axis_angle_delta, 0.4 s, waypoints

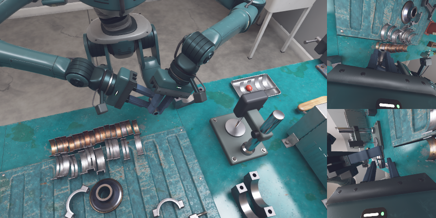R 491 11 1027, 32 82 -46, 4 -50 -86, 31. L 525 15 1031, 11 -51 -85, 1 -86 52, 20. Camera 853 -84 1541, -52 20 -83, 29 96 4

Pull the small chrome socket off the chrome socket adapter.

right position: 0.0 0.0 0.1; rotation: -0.28 -0.88 -0.39 0.1; gripper: 0.0
left position: 0.0 0.0 0.1; rotation: 0.84 -0.35 -0.41 0.2; gripper: 0.0
